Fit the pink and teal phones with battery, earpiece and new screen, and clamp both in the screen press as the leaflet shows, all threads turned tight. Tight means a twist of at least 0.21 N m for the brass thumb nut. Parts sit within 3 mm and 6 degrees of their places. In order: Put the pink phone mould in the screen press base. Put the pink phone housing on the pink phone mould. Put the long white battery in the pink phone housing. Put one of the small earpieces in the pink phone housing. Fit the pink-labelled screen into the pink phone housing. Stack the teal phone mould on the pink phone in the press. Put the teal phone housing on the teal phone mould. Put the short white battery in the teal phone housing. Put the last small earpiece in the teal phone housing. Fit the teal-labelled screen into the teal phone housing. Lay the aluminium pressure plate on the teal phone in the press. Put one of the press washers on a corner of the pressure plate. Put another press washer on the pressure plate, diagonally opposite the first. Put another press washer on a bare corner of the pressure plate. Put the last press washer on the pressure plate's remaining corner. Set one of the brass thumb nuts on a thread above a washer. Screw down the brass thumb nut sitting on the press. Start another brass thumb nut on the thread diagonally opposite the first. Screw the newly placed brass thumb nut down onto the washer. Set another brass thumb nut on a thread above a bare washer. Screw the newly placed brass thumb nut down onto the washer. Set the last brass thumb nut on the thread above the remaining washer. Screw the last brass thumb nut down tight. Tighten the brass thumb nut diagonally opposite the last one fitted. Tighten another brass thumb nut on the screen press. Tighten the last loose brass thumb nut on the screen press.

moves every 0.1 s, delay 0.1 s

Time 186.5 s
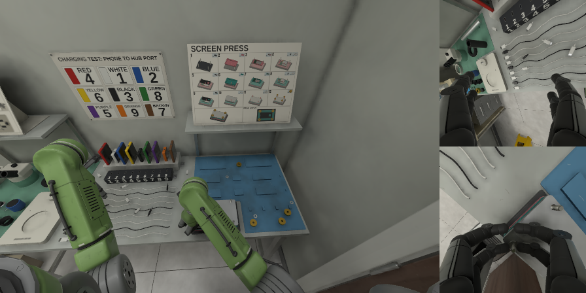C543 R474667318490599510565500576012t518484630i518513629m482514630r482486630e532623257 L377625328454586521582550471126t518574647i518426646m482426646r482574647e439614261

Rt500495501
hold
Rm500501500
hold
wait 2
R501494499t500501500
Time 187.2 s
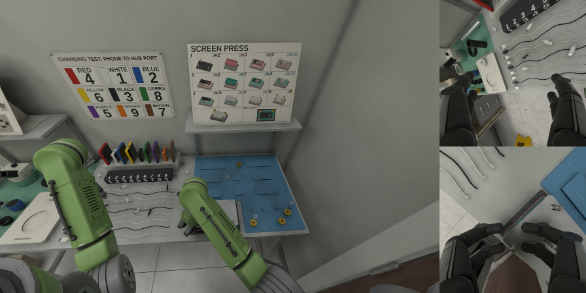C543 R474667318490599509565500576026t518479631i518521631m482521631r482479630e532623257 L377625328454586521582550471126t518574647i518426646m482426646r482574647e439614261

R502488499500501501500t500503499i500496499m500496499r500503499
R509482501500503501500t500501500i500498500m500498500r500501500
R520479503500507500500t500502499i500497499m500497499r500503499
R534482506500512500500t500499500i500501500m500501500r500500501
R545487509501516500500i500501500
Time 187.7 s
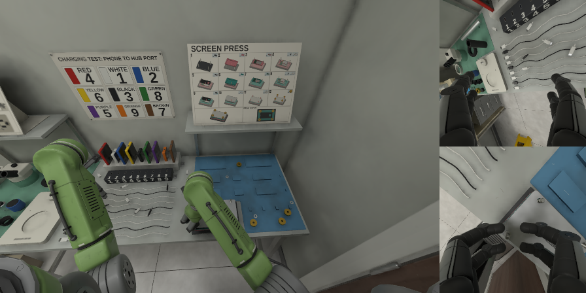C543 R482658320490599511572500569021t518481630i518519630m482518630r482481630e535619255 L377625328454586521582550471126t518574647i518426646m482426646r482574647e439614261

R551493511501518501500m500501501
R553497512501518501500
R553501513502518500500
R553505514502518500500
R552510514502517500500
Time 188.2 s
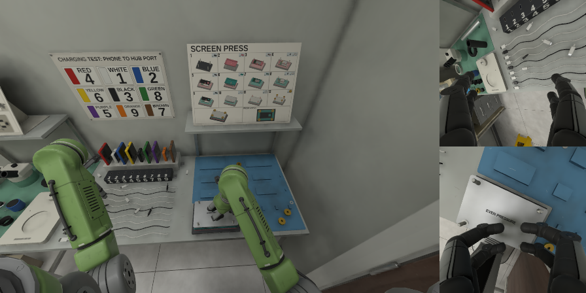C543 R509657327492598516591501542023t518480630i518520630m482520631r482480631e544620250 L377625328454586521582550471126t518574647i518426646m482426646r482574647e439614261

R551514513503517500500
R550518512503518500500
R547523510503518500500
R540526508503515500500
R531526505503512499500
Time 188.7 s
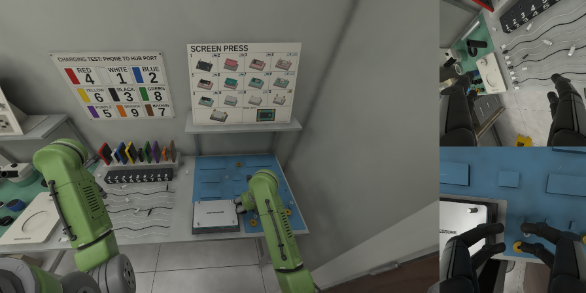C543 R533668333496597522599501513023t518480630i518520630m482520631r482480631e548625245 L377624328454586521582550471126t518574647i518426646m482426646r482574647e438614261

R519520503502508499500
R508513501
R502507500
hold
hold
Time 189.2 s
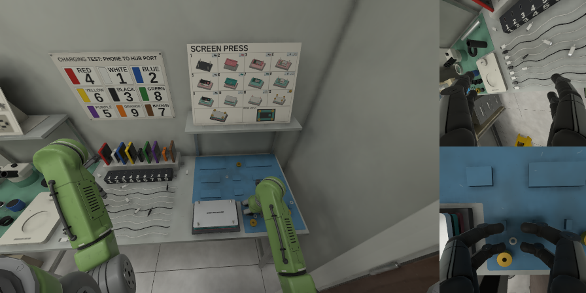C543 R539674334498597524600500506023t518480630i518520630m482520631r482480631e549627244 L377625328454586521581550471126t518574647i518426646m482426646r482574647e439614261

R501500499
hold
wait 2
R500502500501501500500
R500505500
R500507499
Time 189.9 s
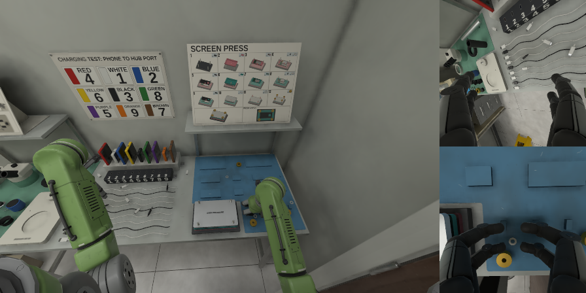C543 R539675334499597524600500505023t518480630i518520630m482520631r482480631e549628244 L377625328454586521581550471126t518574647i518426646m482426646r482574647e439614261

R500508499
R500508499
R501505499
R501502499
hold
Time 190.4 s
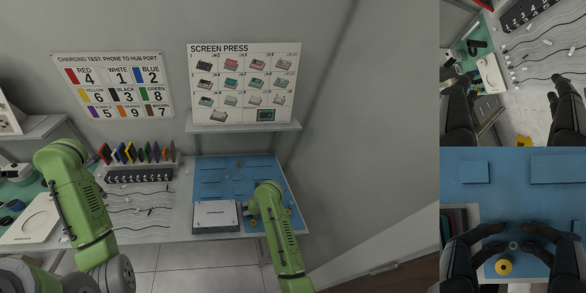C543 R539679334499597524600500505023t518480630i518520630m482520631r482480631e549628243 L377625328454586521581550471126t518574647i518426646m482426646r482574647e439614261

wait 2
Rt500503501i500498501m500497500r500503500
Rt500505501i500496501m500495500r500505500
Rt500505500i500495500m500495500r500505500
Rt500504500i500495500m500495500r500505500
Rt500503500i500495500m500495500r500505500
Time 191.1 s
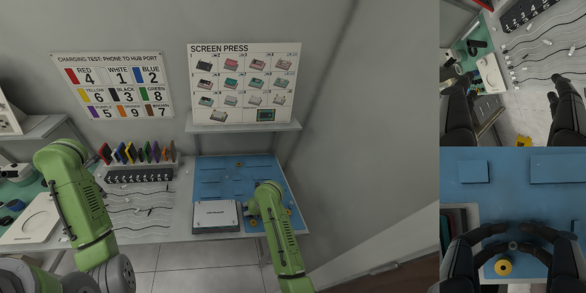C543 R539679335499597524600500505014t518485631i518515631m482515631r482485631e549629243 L377625328454586521581550471126t518574647i518426646m482426646r482574647e439614261

Rt500503500i500496500
Rt500499499i500499499m500499499r500501499
Rt500500498i500497497m500496497r500504497
Rt500501498i500496497m500495497r500505497
hold
hold
